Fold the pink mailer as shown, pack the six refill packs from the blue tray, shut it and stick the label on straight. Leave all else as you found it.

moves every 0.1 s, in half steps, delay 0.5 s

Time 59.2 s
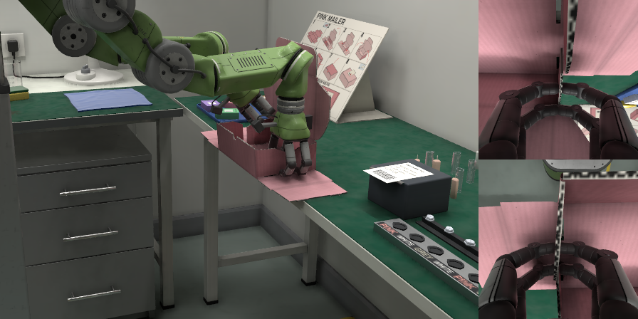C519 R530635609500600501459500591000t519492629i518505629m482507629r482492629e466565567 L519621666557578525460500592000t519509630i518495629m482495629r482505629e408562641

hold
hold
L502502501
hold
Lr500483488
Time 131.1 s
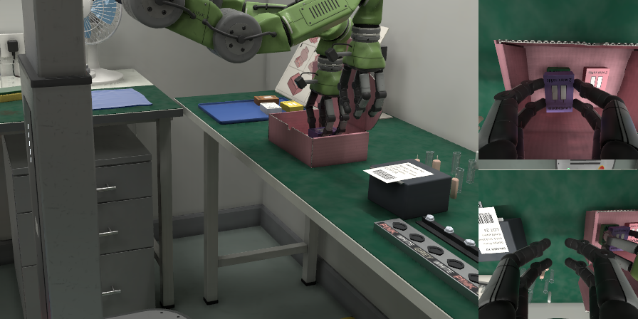C519 R567595607500600500461500592021t519481647i518518646m482518647r482482646e497552581 L554622646499600500460499592039t519528646i518473646m482475646r482530646e480544655

Lt500502500i500499500m500499500r500502500
Lt500505500i500495500m500494500r500505500
Li500494500m500493500r500504500
Lt500502500i500496500r500502500
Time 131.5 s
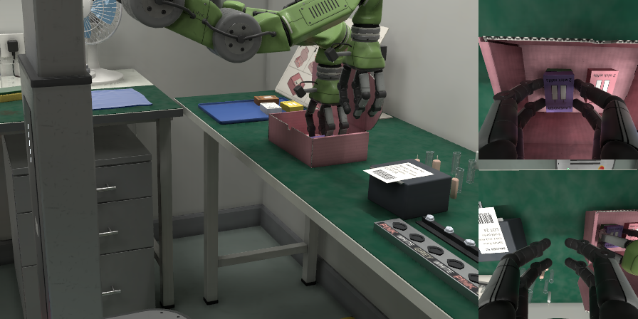C519 R567595607500600500461500592021t519481647i518518646m482518647r482482646e497552581 L554624646500600500460500592044t519530646i518471647m482472646r482532647e479545656

Lr500499500
hold
hold
hold
hold
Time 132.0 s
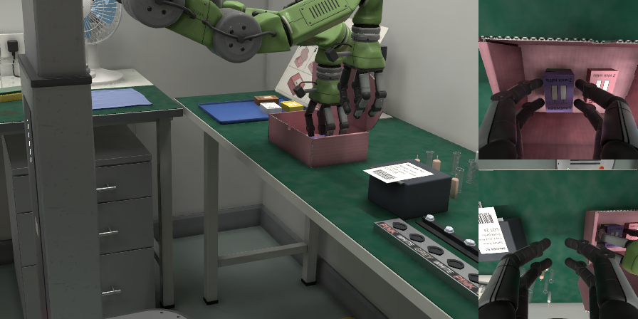C519 R567595607500600500461500592021t519481647i518518646m482518647r482482646e497552581 L554624646500600500460500592053t519535646i518466647m482467646r482536646e479545656

L496498503
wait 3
L497454501e495492502
Re502504501 L493414508t500503500i500497500m500497500r500503500
L479420538t500504500i500496500m500496500r500504500
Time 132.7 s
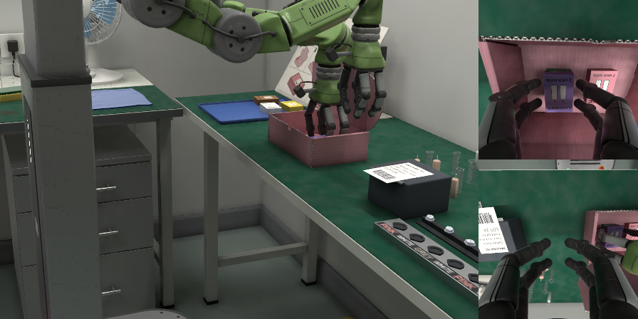C519 R567595607500600500461500592021t519481647i518518646m482518647r482482646e497552581 L554624647500600500460500592053t519535646i518465647m482465646r482535647e479545656

L463452571i500496500
L454478591
L452492599
L450498603
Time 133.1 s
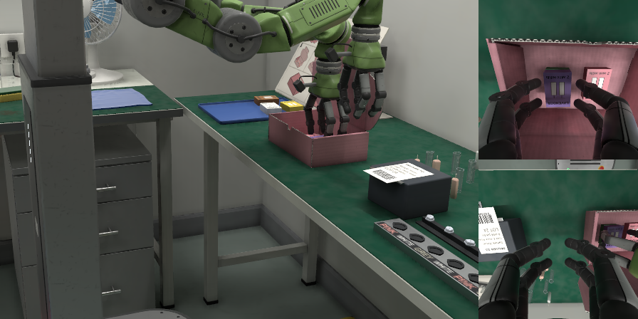C519 R567595607500600500461500592021t519481647i518518646m482518647r482482646e497552581 L554615647501600500460500592054t519535646i518465647m482465646r482535647e477543656

L449498600
L449498600
L452498599
L455500601
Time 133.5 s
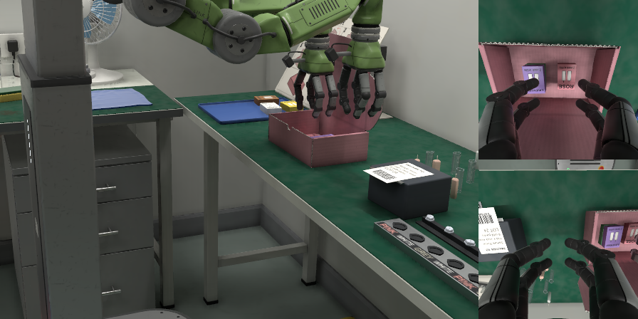C519 R567595607500600500461500592021t519481647i518518646m482518647r482482646e497553581 L546609665501600499460501592061t519538646i518461646m482461646r482539647e468543663

L462500602503502499500
L471502605505504498500
L479504607506506497500
L484506608506508497500
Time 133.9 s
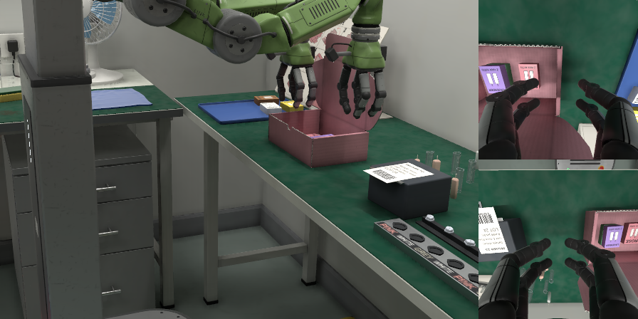C519 R567595607500600500461500592021t519481647i518518646m482518647r482482646e497553581 L536608686501600499460501592061t519538646i518461646m482461646r482539647e460545669

L486504609506508497500
L486504609506506497500
L484504608506506497500
L484504608507508495500
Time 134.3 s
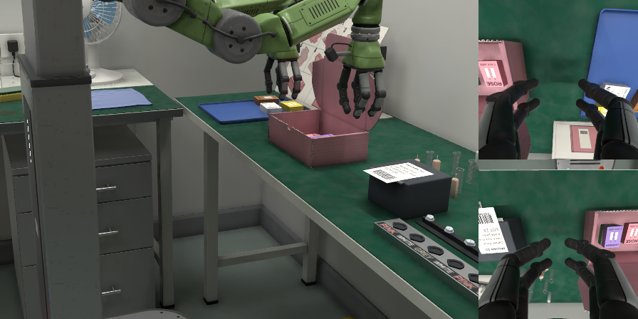C519 R567595607500600500461500592021t519481647i518518646m482518647r482482646e497553581 L530609709502600501463500593061t519538646i518461646m482461646r482539647e459546675

L485504609507508495500
L486506607508506498500
L487508605508506498500
L487524598506506497500
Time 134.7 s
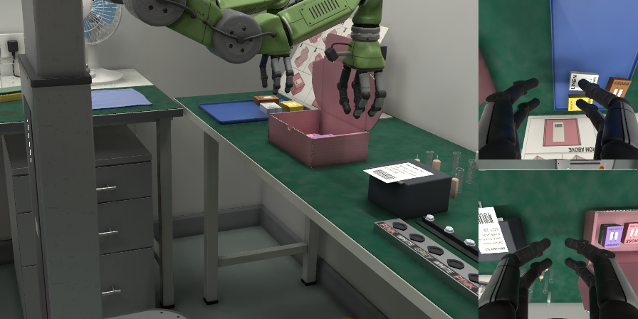C519 R567595607500600500461500592021t519481647i518518646m482518647r482482646e497553581 L527610732504600503468498595061t519538646i518461646m482461646r482539647e462546684

L488538587
L491528552
L497508517504500497500
hold
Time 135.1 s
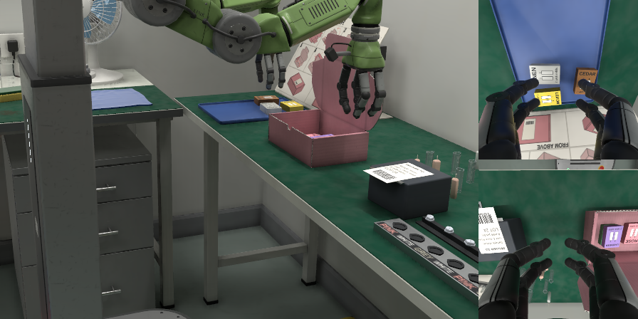C519 R567595607500600500461500592021t519481647i518518646m482518647r482482646e497553581 L524612756506600507473495596061t519538646i518461646m482461646r482539647e466544696

hold
hold
hold
L501500498
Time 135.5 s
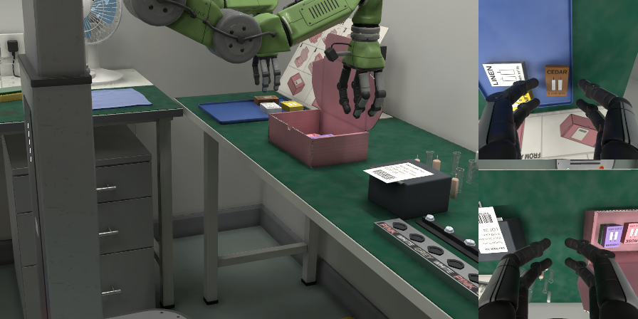C519 R567595607500600500461500592021t519481647i518518646m482518647r482482646e497553581 L523618768508599508474494596061t519538646i518461646m482461646r482539647e468543705

L502500497
hold
hold
hold
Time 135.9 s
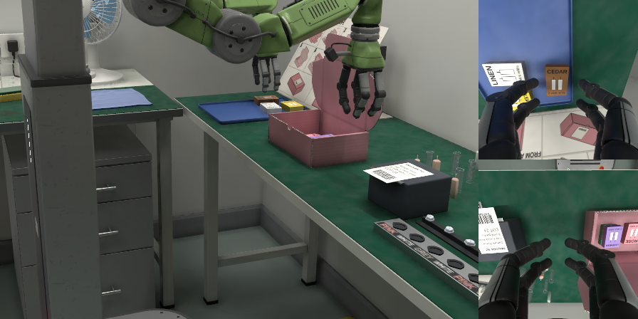C519 R567595607500600500461500592021t519481647i518518646m482518647r482482646e497553581 L523618768508599509474493596061t519538646i518461646m482461646r482539647e468543704

L499518497t500499500i500501500m500501500r500499500
L499540497503500499500t500495499i500508499m500508499r500492499
L499550497t500498500i500502500m500502500r500498500
L499544497504498497500t500496500i500505500m500505500r500495500
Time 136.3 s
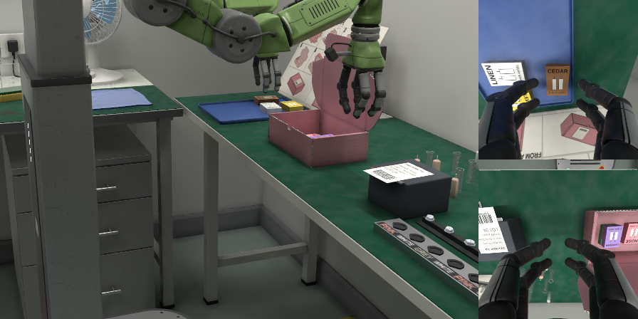C519 R567595607500600500461500592021t519481647i518518646m482518647r482482646e497553581 L523618768508599509474493596061t519538646i518461646m482461646r482539647e468543704

L499526497t500500501i500499501m500499501r500501501
hold
Li500499500r500501500
Lt500497500i500503500m500503500r500497500
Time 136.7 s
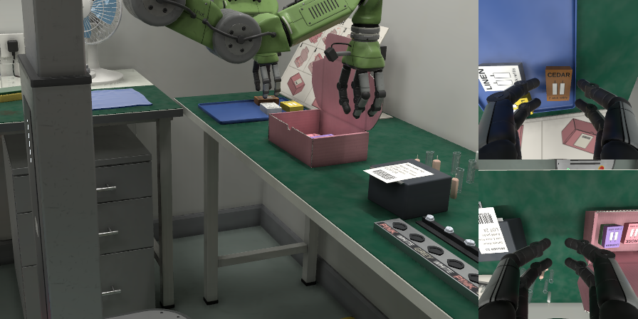C519 R567595607500600500461500592021t519481647i518518646m482518647r482482646e497553581 L524625768508599510474493596054t519535646i518466646m482466646r482534646e469545704

Lt500491500i500509500m500509500r500491500
Lt500497499i500504499m500504499r500496499
Lt500491498i500512497m500512498r500488497
Lt500485496i500518494m500518495r500481494
